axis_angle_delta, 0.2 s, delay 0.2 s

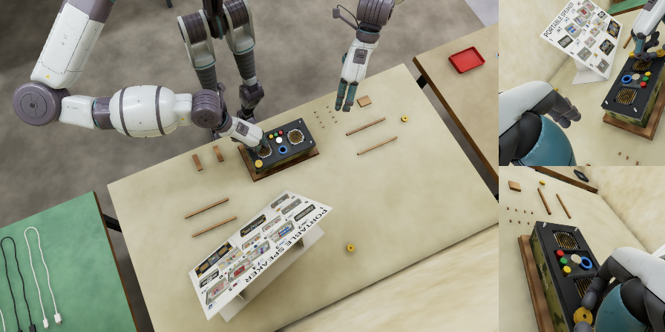R 456 -95 75, 0 1 -100, 71 70 0, 7, tips 24 37 132, 26 76 134, 9 54 89. L 446 243 192, 1 1 -100, -81 58 0, 119, tips 21 14 152, 29 -129 154, 6 -130 155. Base. Camera 861 -262 1185, -29 12 -95, 41 91 -1

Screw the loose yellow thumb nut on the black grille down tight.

right position: -0.1 0.0 0.0; rotation: -0.01 -0.01 -1.00 6.2; gripper: 0.0; thumb: 0.3 2.0 -0.8; index: 0.4 -1.9 -0.9; middle: 0.0 0.0 -0.7
left position: 0.0 0.0 0.0; thumb: 0.0 0.0 0.0; index: 0.0 0.0 0.0; middle: 0.0 0.0 0.0
base: 0.0 0.0 0.0
